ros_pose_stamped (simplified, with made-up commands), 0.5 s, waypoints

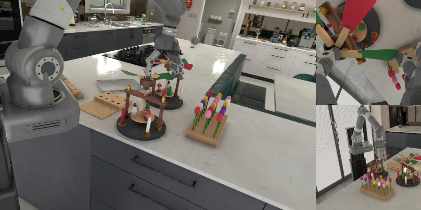R 579 82 263, -7 -4 -100, 100 -3 -7, 113, tips 0 -70 176, 30 94 176, 0 66 179, -30 94 176. Base. Camera -23 -698 569, 56 71 -43, 82 -56 14
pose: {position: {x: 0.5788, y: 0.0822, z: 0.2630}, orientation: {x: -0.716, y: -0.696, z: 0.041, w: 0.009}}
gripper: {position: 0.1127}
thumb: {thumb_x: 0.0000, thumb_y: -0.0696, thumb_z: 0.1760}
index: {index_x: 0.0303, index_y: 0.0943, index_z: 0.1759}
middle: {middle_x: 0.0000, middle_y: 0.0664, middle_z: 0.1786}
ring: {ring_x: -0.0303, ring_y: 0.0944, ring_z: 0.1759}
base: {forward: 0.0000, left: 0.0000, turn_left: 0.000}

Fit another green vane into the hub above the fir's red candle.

pose: {position: {x: 0.5787, y: 0.0821, z: 0.2602}, orientation: {x: -0.717, y: -0.696, z: 0.041, w: 0.008}}
gripper: {position: 0.0978}
thumb: {thumb_x: 0.0000, thumb_y: -0.0527, thumb_z: 0.1770}
index: {index_x: 0.0303, index_y: 0.0943, index_z: 0.1758}
middle: {middle_x: 0.0000, middle_y: 0.0412, middle_z: 0.1779}
ring: {ring_x: -0.0303, ring_y: 0.0944, ring_z: 0.1758}
